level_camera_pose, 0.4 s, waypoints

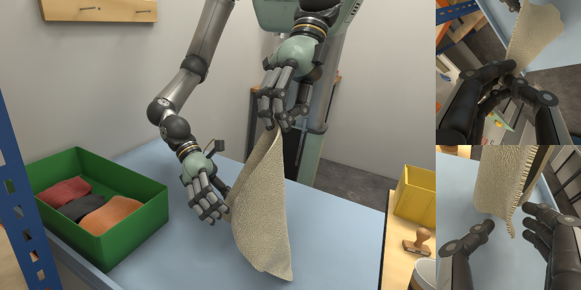R 33 384 461, 54 49 -68, -58 -38 -72, 39, tips 0 -29 145, 23 27 147, 0 28 146, -23 28 147. L 112 160 424, -29 85 -43, 87 42 26, 0, tips 0 2 142, 23 1 143, 0 -13 148, -23 2 144. Base. Camera 506, 2 44 90, 100 -5 0
R508596365554549432442462428039t500500500i500500500m500500500r500500500 L528540356471585457587542526000t500500500i500500500m500500500r500500500 B500500500

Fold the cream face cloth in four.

R508597364554549432442462428026t500508500i500492500m500493500r500492500 Lt500491495m500515495
